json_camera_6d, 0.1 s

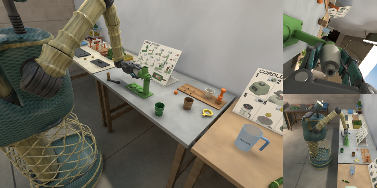R -18 -151 993, 68 43 -59, 12 -86 -49, 55. Base. Camera 586, 3 -83 -56
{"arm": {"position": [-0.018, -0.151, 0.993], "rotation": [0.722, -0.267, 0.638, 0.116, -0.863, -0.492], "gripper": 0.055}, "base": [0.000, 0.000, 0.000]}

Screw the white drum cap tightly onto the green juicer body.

{"arm": {"position": [-0.017, -0.151, 0.993], "rotation": [0.720, -0.575, 0.389, -0.165, -0.686, -0.708], "gripper": 0.047}, "base": [0.000, 0.000, 0.000]}
